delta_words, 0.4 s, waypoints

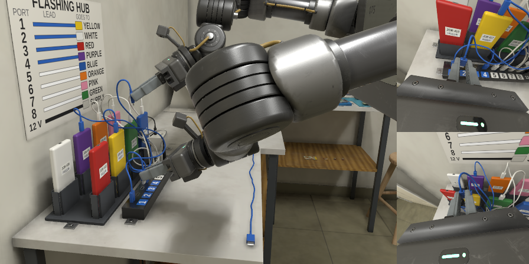R -143 140 806, -82 54 -20, -23 0 97, 11. L -112 302 724, -86 44 25, 28 0 96, 15. Base. Camera 394, 0 28 96, 100 0 0

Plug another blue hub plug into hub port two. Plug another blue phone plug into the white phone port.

R right 1 tipaway 0 close 11 L left 19 down 14 away 13 ccw 7 tipleft 1 close 15 B500500500
